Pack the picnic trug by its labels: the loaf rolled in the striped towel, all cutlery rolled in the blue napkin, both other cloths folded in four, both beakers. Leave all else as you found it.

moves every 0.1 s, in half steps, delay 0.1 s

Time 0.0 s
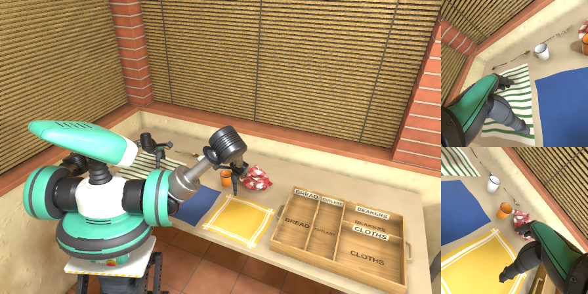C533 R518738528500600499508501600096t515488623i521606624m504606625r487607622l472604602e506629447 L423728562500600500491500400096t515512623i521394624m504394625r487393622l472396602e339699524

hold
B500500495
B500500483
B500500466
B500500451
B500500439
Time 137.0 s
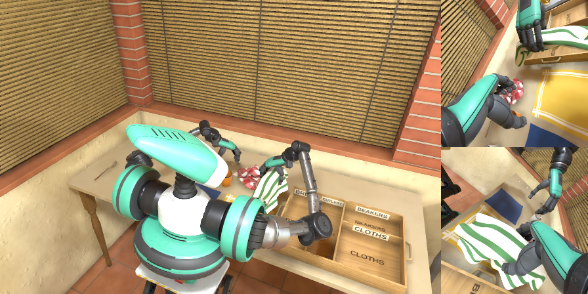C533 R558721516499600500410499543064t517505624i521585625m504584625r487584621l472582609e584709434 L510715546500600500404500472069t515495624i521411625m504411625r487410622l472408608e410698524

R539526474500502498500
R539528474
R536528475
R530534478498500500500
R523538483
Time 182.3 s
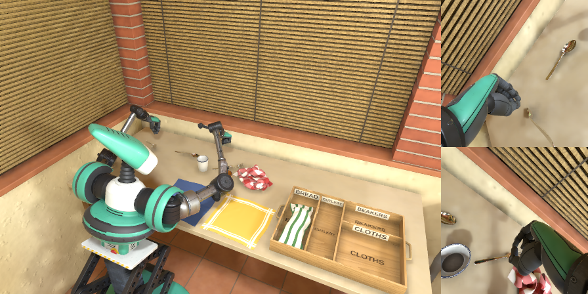C533 R501744624500600501544499590000t517540606i519552607m507544568r490542560l478541555e501735527 L396745673493599508428501431000t515458624i522448625m504450625r488449622l473449609e341743597

R498474498e484486501 L498498500t501496498i499504499e496482489
R497470495e484478499 Lt501495498m500502499r500501500e496482487
R498468498e482472497 Lt501494498i499505499e496478485
R500464500e480464497 L502502500t500498499i500503499m500501500e495474481
R500462500e478460497 Le495470481
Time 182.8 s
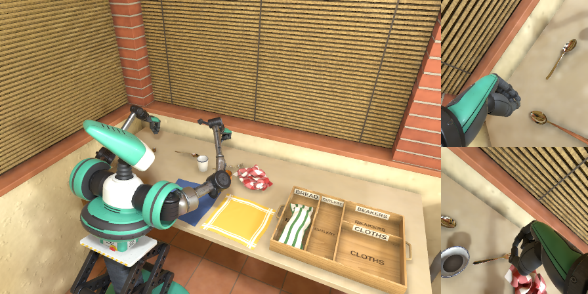C533 R501736624500600501544499590000t517540606i519552607m507544568r490542560l478541555e497731527 L395745673493599508428501431000t515458624i521448626m504450625r488450622l473447610e340739595

R498460500e478458497 Le497468479
R500458498e479454495 Le497468479
R500458500e481452495 Le497466479
R500458500e480454497 Le497466481
R500458500e480456497 Le499466482
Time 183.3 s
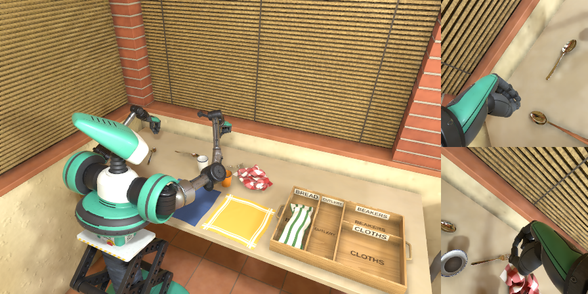C533 R501724624500600501544499590000t517540606i519552607m507544568r490542560l478541555e491716526 L396745673493599508428500431000t515459624i521448625m504450625r488450622l473447610e339728589

R500460500e480454497 L500500500e501466482
R500462500e480454497 Le501464482
R500466500e480456497 Le503464484
R502470500e482462497 L500498498e503468484
R500476500e484470497 Le502474488
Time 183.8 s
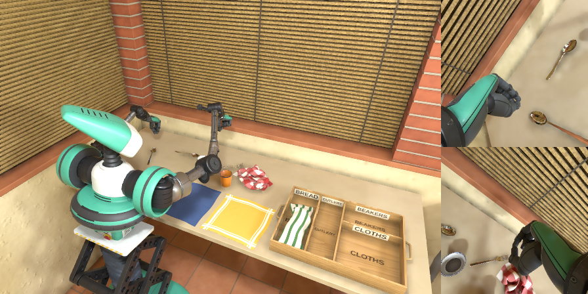C533 R502715624500600501544499590000t517540606i519552607m507544568r490542560l478541555e485704526 L396745673493599508428500431000t515459624i521448625m504450625r488450622l473447610e340719585

R500482500e488478500 Le501480492
R500486500e492484501 L500498500
R500492502e491492503
Re493498503
R500500500 L500498500
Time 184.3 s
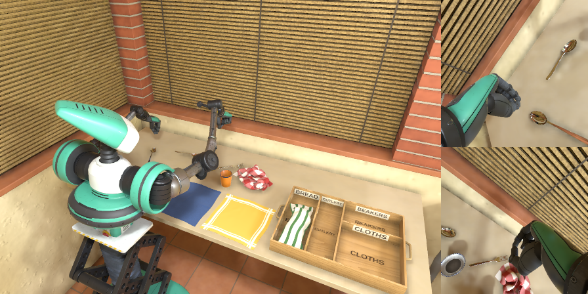C533 R501712624500600501544499590000t517540606i519552607m507544568r490542560l478541555e483701526 L395745673493599508428500431000t515459624i521448625m504450625r488450622l473447610e340716583

hold
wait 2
Lt500499500i500499501m500499500
Lt500512503i501484503m500492502r501504496l500501499
Lt500526504i502468504m499471505r503514480l505510491
Lt500544501i502455499m501454502r503515460l509518473
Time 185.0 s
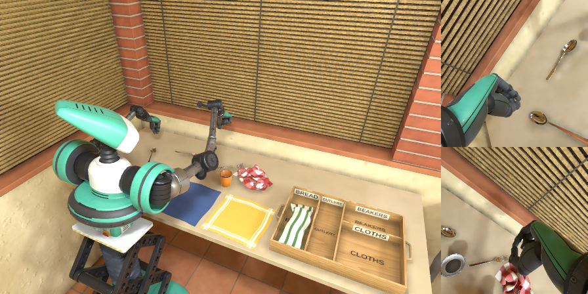C533 R502712624500600501544499590000t517540606i519552607m507544568r490542560l478541555e483701526 L395745673493599508428500431007t515464625i522440628m504446626r488453619l473448609e340716583

Lt501536498m503456498r501505453l507513459
Lt500529495i500482496r500497469l501504464
Li500488497m502486497
Lt500508498
Lr500499499l500500498
